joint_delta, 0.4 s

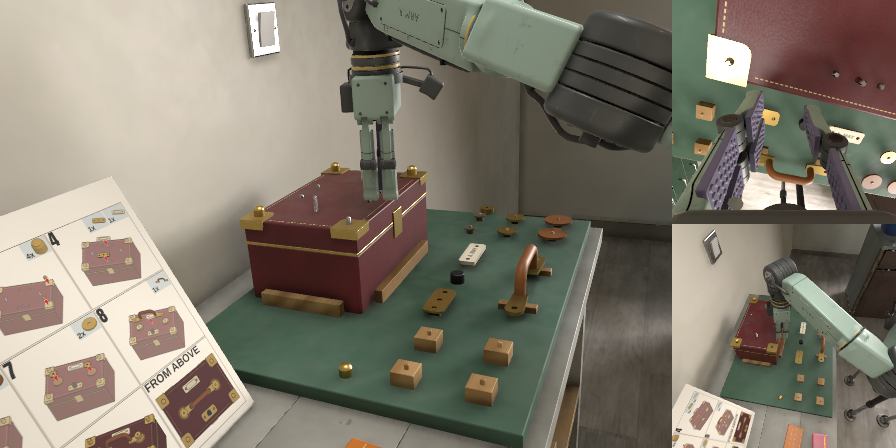R joints -68 110 74 98 67 102 128, 687 122 988, 0 -1 -100, 29 -96 1, 35. Torso joints 591. Camera 333 851 1223, 48 -81 -34, -87 -48 -8

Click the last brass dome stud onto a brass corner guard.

R410475503470534516626500
